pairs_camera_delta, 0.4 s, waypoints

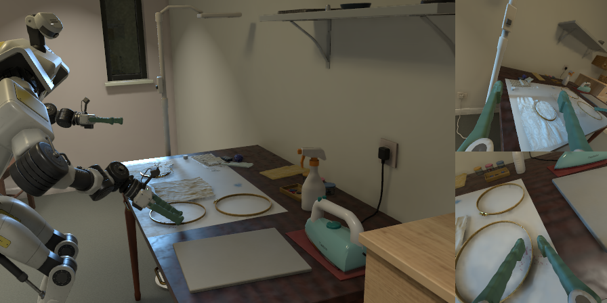R -166 218 1523, 77 56 30, 19 26 -95, 28. L -535 -147 2201, 100 6 -7, -8 6 -99, 124. Camera 1379, -3 -96 -27

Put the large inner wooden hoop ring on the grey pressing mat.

R: position x=+1 y=+12 z=+3 | L: position x=+0 y=+0 z=+0
